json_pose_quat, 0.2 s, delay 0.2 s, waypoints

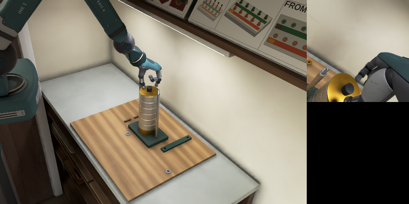R 575 67 276, 0 -1 -100, 99 11 0, 24, tips 15 20 124, 15 74 125, 6 43 74. Base. Camera 242 -935 928, 27 77 -57, 95 -31 3
{"arm": {"position": [0.575, 0.067, 0.276], "rotation": [0.001, 0.668, 0.745, -0.003], "gripper": 0.024, "thumb": [0.015, 0.020, 0.124], "index": [0.015, 0.074, 0.125], "middle": [0.006, 0.043, 0.074]}, "base": [0.000, 0.000, 0.000]}

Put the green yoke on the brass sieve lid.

{"arm": {"position": [0.591, 0.009, 0.277], "rotation": [0.007, 0.676, 0.736, -0.039], "gripper": 0.025}, "base": [0.000, 0.000, 0.001]}
